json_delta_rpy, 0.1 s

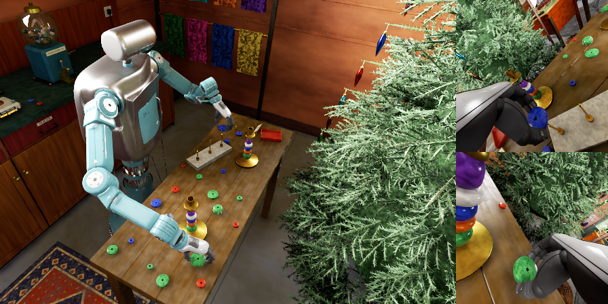R 539 -550 38, 0 -1 -100, 98 18 0, 50, tips 15 14 124, 24 80 126, 6 78 125. L 473 128 156, 0 0 -100, -94 34 0, 44, tips 16 -17 125, 24 -76 125, 6 -76 125. Base. Camera 704 -1074 1010, -12 76 -64, 98 21 6

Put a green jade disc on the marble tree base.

{"right": {"position": {"x": 1.4, "y": 2.2, "z": 19.4}, "grip": 0.37}, "left": {"position": {"x": 0.1, "y": 0.1, "z": -6.5}, "grip": 0.31}}
